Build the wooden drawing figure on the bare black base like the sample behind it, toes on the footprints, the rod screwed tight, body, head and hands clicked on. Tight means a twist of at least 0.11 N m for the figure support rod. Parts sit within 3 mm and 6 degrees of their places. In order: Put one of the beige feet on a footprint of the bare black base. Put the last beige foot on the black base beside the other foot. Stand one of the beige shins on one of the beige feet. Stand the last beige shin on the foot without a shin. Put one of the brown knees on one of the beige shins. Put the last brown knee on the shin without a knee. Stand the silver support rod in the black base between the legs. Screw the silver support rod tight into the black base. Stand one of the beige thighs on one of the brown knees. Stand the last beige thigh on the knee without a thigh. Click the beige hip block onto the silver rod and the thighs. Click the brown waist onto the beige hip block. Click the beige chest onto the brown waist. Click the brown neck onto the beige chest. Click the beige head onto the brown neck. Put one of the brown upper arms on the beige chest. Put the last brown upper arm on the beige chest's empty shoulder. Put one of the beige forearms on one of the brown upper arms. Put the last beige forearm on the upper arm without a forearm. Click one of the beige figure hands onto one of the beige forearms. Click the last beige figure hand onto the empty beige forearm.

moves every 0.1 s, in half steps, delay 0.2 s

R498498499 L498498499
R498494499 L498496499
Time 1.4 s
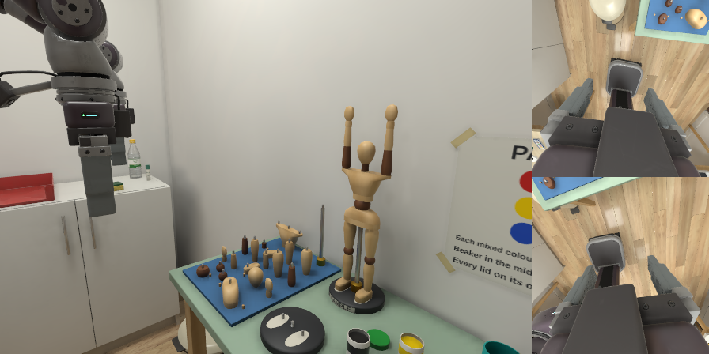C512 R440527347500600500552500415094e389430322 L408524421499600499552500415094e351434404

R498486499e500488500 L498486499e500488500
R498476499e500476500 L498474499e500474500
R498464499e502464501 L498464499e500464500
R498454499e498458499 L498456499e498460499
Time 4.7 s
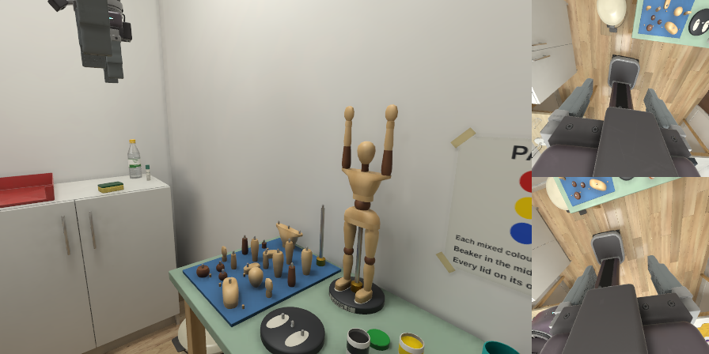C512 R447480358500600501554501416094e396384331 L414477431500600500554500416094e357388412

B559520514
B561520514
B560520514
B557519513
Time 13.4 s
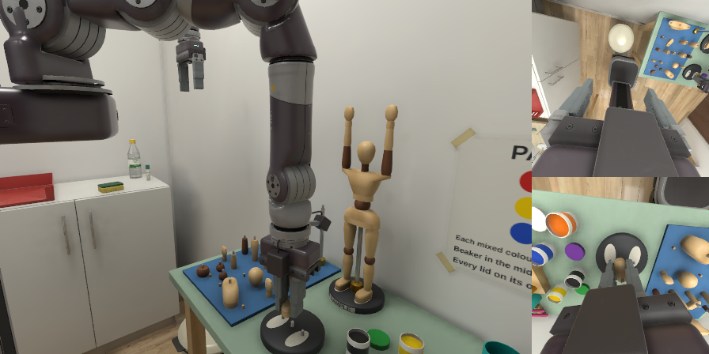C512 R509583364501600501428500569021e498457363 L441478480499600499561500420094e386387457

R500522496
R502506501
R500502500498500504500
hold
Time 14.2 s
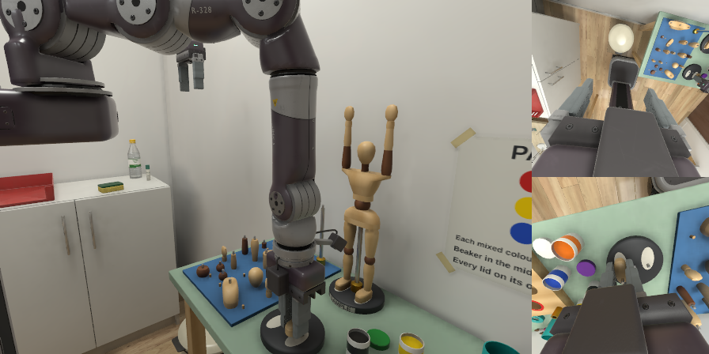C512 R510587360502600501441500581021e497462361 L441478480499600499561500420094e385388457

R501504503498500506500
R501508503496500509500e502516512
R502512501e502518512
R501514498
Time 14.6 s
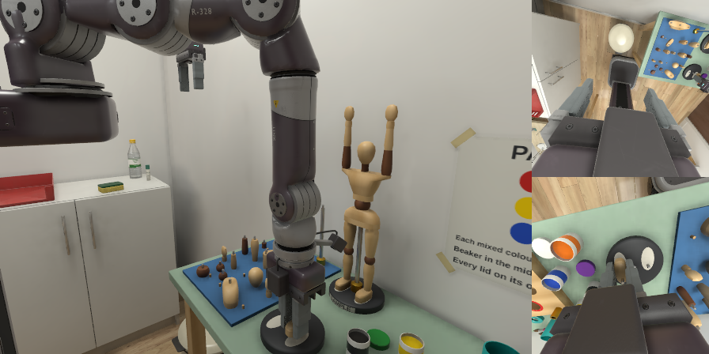C512 R510588361502600501441500581021e497463361 L441478480499600499561500420094e385389457

R499508497
hold
R497498501
hold
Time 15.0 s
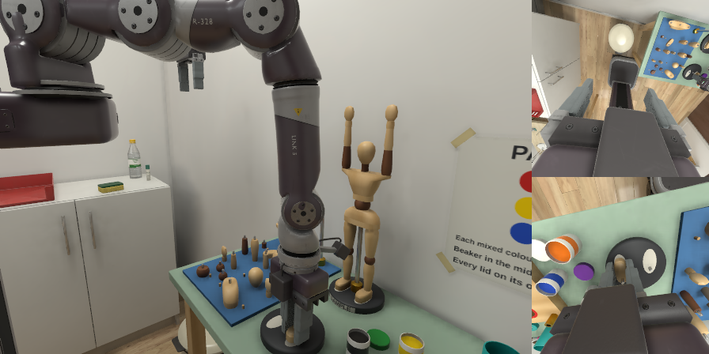C512 R510591360497600499441499581021e498466362 L441478480499600499561500420094e385389457

hold
hold
R497504501
R497510501500500500510
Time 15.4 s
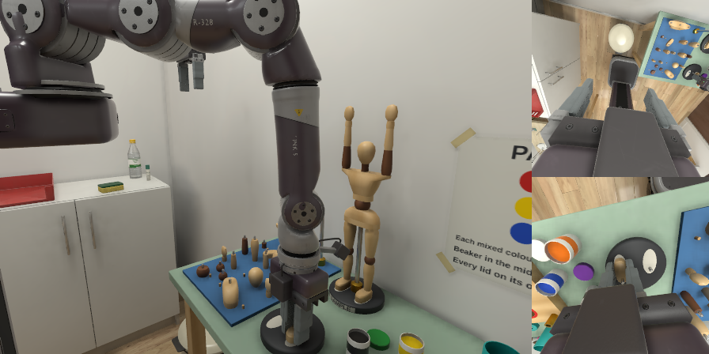C512 R510591360498600499441499581021e498465362 L441478480499600499561500420094e385389457

R497508501500500500505
hold
hold
R498492499
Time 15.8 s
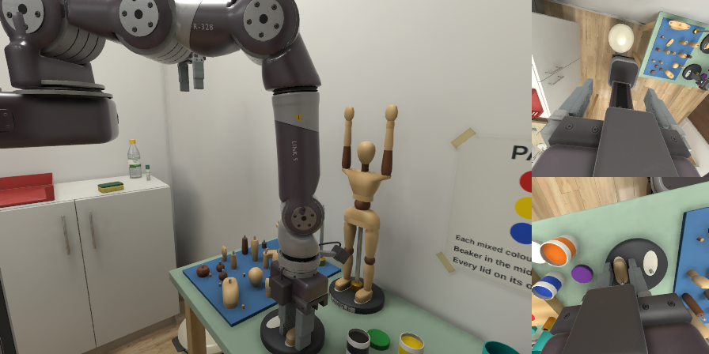C512 R510593360497600499441499581026e497467362 L441478480499600499561500420094e385389457

R497468501498496499500
R496444509500490500508
R487440536500466500500
R479446563502438501500
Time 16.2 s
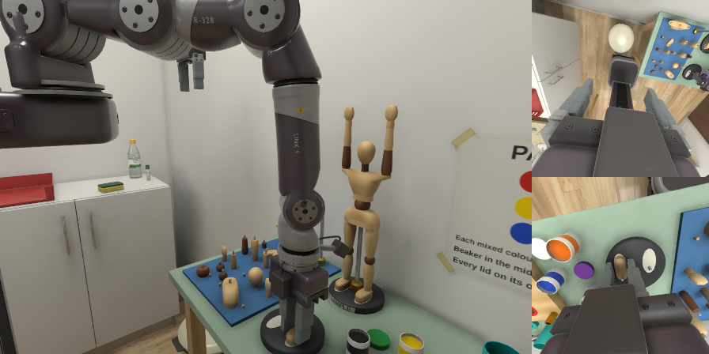C512 R510585362498600499436499577034e498461363 L441478480499600499561500420094e385389457

R476460579502424501500
R475472583502420501500
R475480581502418501500
R477482582502416501500
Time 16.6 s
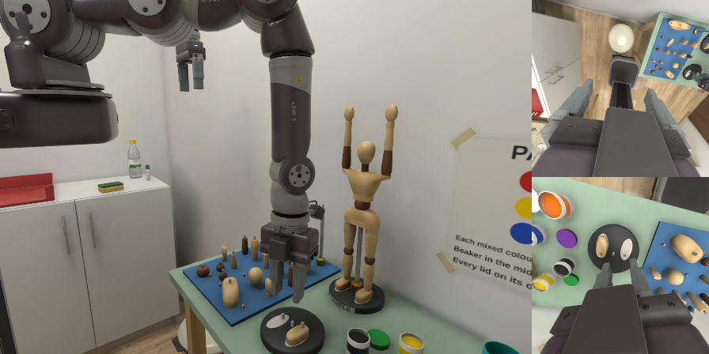C512 R507578376498600499408499540034e497452376 L441478480499600499561500421094e385389457

R477482582503418499500
R479480582503418499500
R482482581502418501500
R483484579502418501500
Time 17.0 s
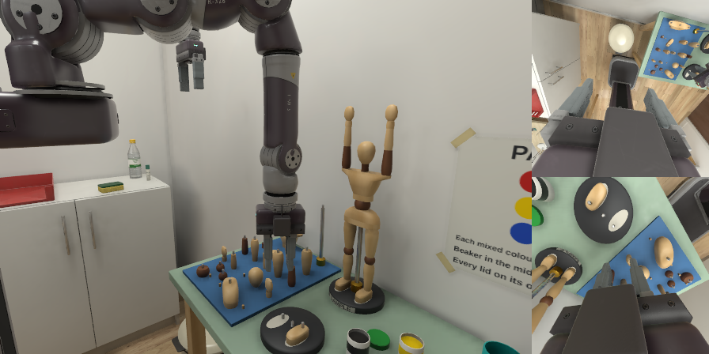C512 R504574393500600499402499480034e494448391 L441478480499600499561500420094e385389457

R486488581504420502500
R490492582503420503500
R493498581503418503500
R494504582504418502500
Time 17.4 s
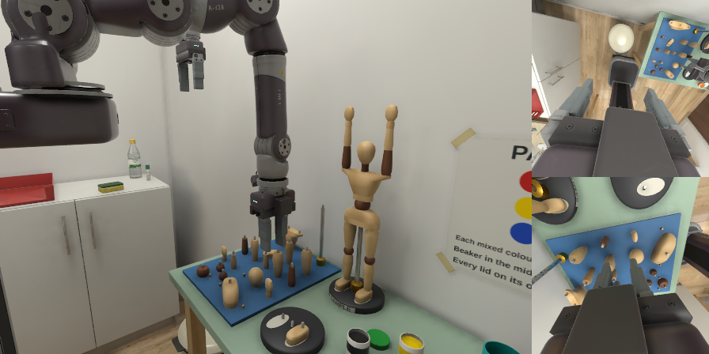C512 R502571411500600499430499428034e489446405 L441478480499600499561500420094e385389457

R501512582502420501500
R504522584502420501500
R507534583503420499500
R507542577503424499500
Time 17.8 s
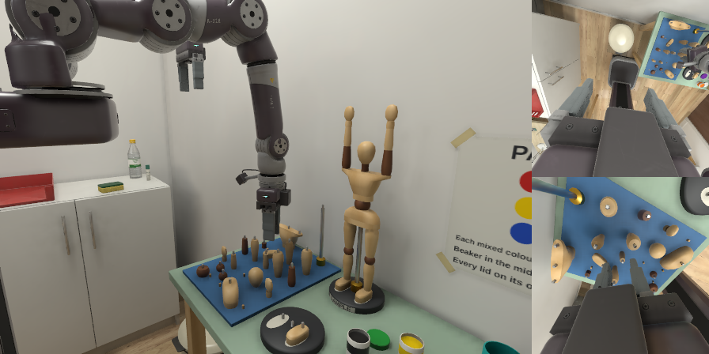C512 R501574429499600499483499401034e484451416 L441478480499600499561500420094e385389457

R504548549501450498500
R500546522501478498500
R500530504503494499500
R500512500
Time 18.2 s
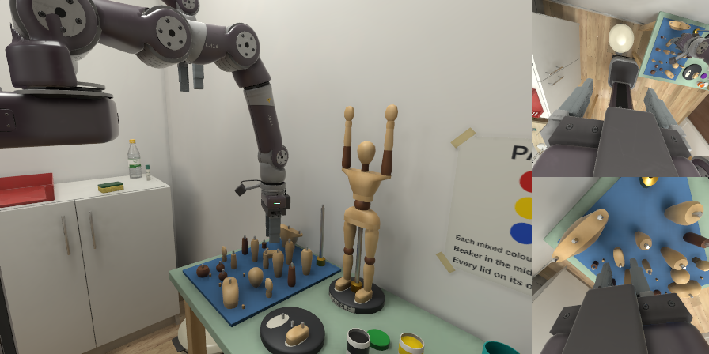C512 R502584440500600499521499402034e480463422 L441478480499600499561500420094e385389457

hold
R498498499500500500500
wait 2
R498518499
R498536499500498500500
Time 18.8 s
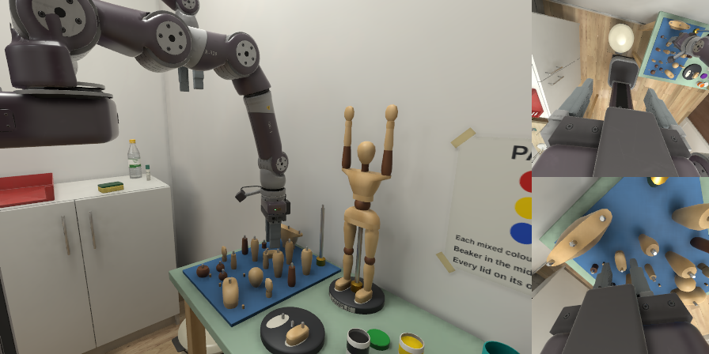C512 R503586440500600500522500402034e480465422 L441478480499600499561500420094e385389457

R499540497
R499532497501500498466
R498518499
hold
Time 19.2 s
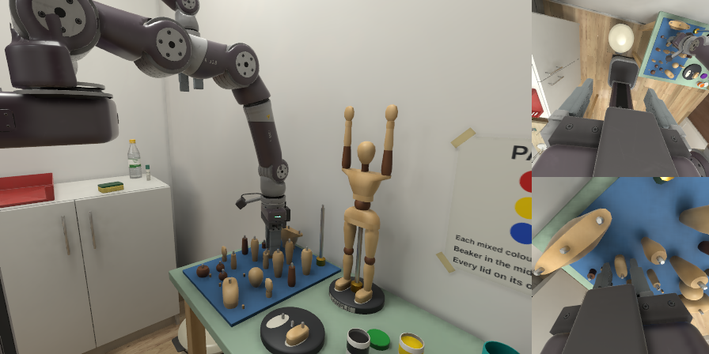C512 R503593440499600500523500403034e480473421 L441478480499600499561500420094e385389457

hold
R496498498
R498478499
R500450496500504500500
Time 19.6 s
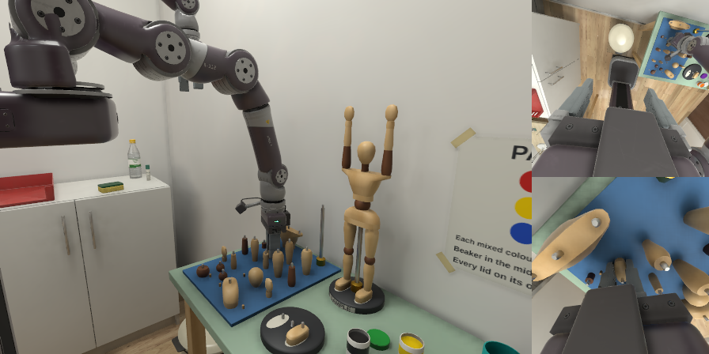C512 R503594440500600500522500403021e480474421 L441478480499600499561500420094e385389457

R504426474499530502500
R509418447499558502500
R512428434499572502500
R510444433497574501500
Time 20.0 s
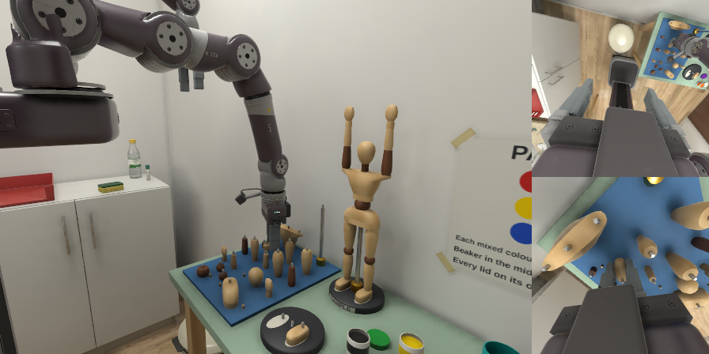C512 R504581435500600501502501400021e483459419 L441478480499600499561500420094e385388457

R508464432497576501500
R506480433497576501500
R503490434500576500500
R503496434500574500500
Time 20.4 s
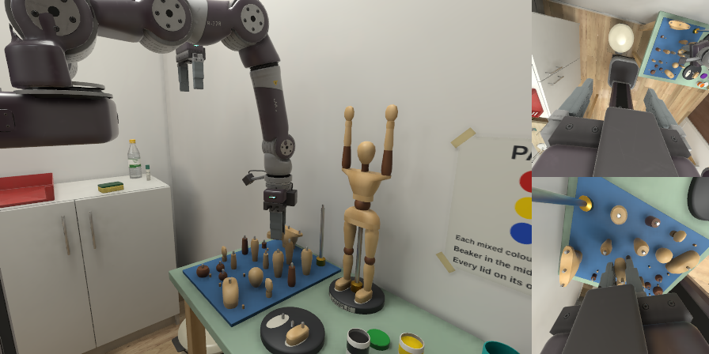C512 R506573421499600500449500414021e487449410 L441478480499600499561500420094e385389457

R499500433498574499500
R499500435498574499500
R498504436500574500500
R496510436499574502500
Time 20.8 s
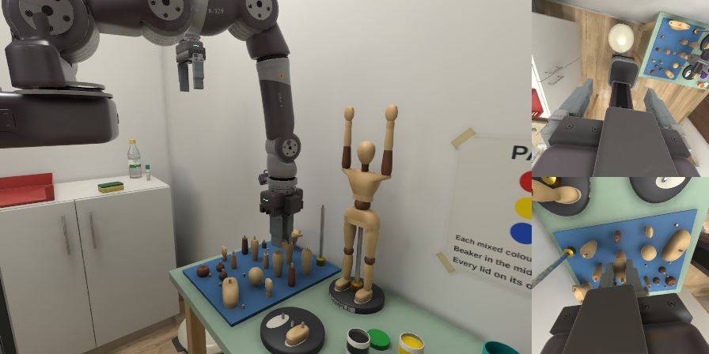C512 R507572409500600500415500448021e491448400 L441478480499600499561500420094e385389457

R494516435497574501500
R491520433498574499500
R488520435498574499500
R489520437500572500500
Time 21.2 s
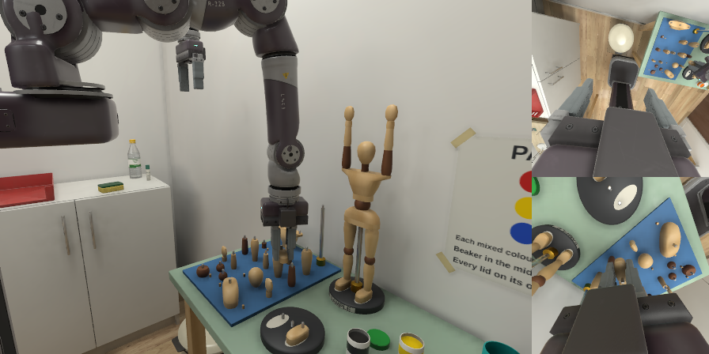C512 R507575395499600500400499501021e495450390 L441478480499600499561500420094e385389457

R488518445500562500500
R487516453498554499500
R486516455498550499500
R483518452498556499500
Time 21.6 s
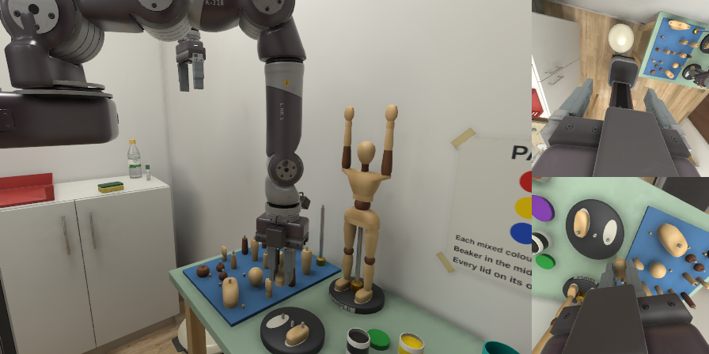C512 R505580381498600500415499553021e497454380 L441478480499600499561500420094e385389457

R481520451498558499500
R486526466498538499500
R491528485500516500500
R494518498
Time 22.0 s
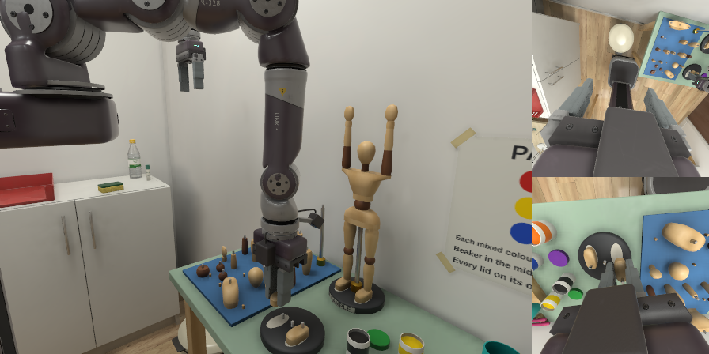C512 R503585372498600499438499579021e497459372 L441478480499600499561500420094e385389457

R497506501
hold
R497498501501500498500
hold
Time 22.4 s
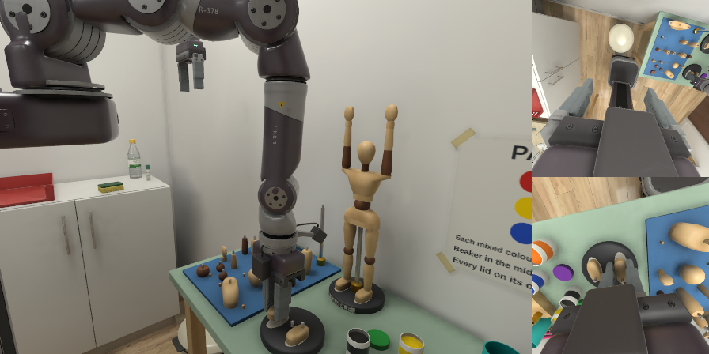C512 R502588371498600499441499581021e497462371 L441478480499600499561500420094e385389457

hold
hold
hold
hold
R497498501
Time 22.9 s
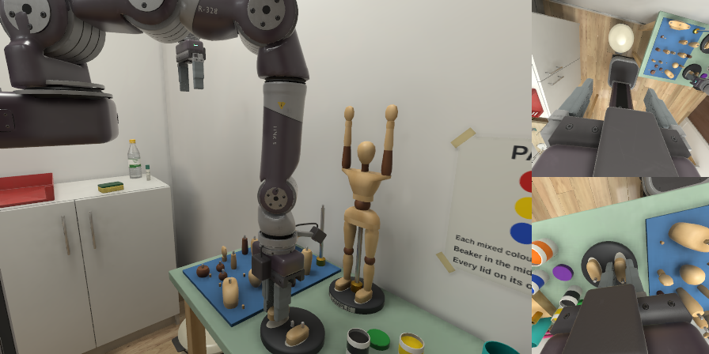C512 R502588371498600499441500581021e497462371 L441478480499600499561500420094e385389457

hold
hold
hold
hold
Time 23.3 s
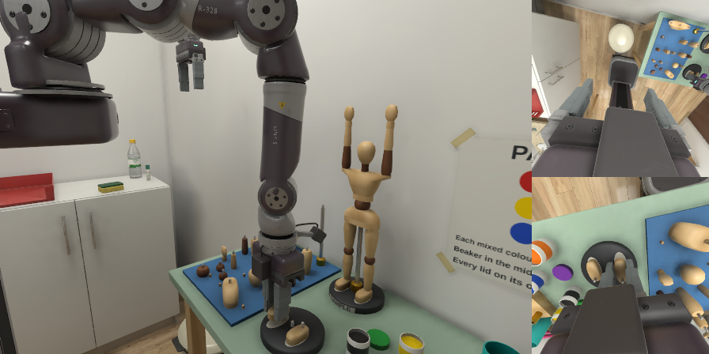C512 R502588371499600500441500581021e497462371 L441478480499600499561500420094e385389457

R496500500499500497500
R496508500
R497512501
hold
R497502501
hold
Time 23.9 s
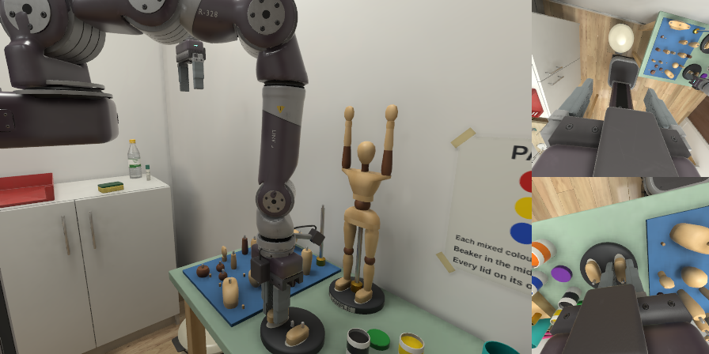C512 R502590371499600499441500581021e497464372 L441478480499600499561500420094e385389457

hold
R497504501
R497512501500500500510
R497510501500500500505
